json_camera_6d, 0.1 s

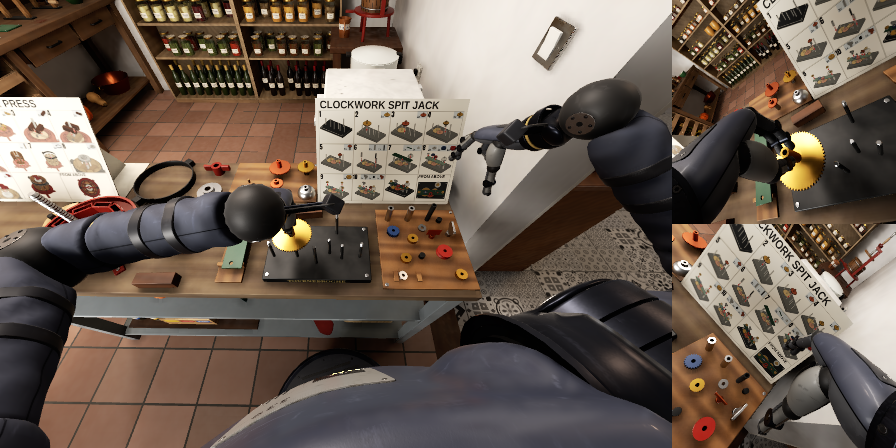R 304 -118 526, 0 58 82, -28 -78 55, 96, tips 15 -12 123, 24 105 124, 6 106 125, -10 41 66, -22 39 60. L -103 5 513, 0 55 84, 16 83 -54, 6, tips 15 -37 124, 24 -58 125, 6 -58 125, -10 -42 56, -22 -42 51. Base. Camera 1405, 0 -58 -82
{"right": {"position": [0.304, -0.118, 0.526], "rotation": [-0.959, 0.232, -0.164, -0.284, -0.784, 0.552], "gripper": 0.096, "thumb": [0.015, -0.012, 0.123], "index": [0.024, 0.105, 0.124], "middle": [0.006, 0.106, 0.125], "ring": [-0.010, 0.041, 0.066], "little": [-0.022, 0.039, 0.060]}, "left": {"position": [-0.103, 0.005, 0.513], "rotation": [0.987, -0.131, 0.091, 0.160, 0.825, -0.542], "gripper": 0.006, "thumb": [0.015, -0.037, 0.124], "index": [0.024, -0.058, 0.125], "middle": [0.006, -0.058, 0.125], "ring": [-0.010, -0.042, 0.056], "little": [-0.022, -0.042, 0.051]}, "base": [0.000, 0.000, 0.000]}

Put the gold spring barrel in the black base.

{"right": {"position": [0.304, -0.118, 0.525], "rotation": [-0.959, 0.232, -0.164, -0.284, -0.784, 0.552], "gripper": 0.096, "thumb": [0.015, -0.012, 0.123], "index": [0.023, 0.106, 0.124], "middle": [0.006, 0.106, 0.125], "ring": [-0.009, 0.041, 0.067], "little": [-0.021, 0.039, 0.059]}, "left": {"position": [-0.103, 0.009, 0.514], "rotation": [0.987, -0.128, 0.096, 0.160, 0.835, -0.526], "gripper": 0.000, "thumb": [0.017, -0.054, 0.117], "index": [0.022, -0.049, 0.121], "middle": [0.006, -0.050, 0.121], "ring": [-0.011, -0.042, 0.056], "little": [-0.022, -0.042, 0.051]}, "base": [0.000, 0.000, 0.000]}
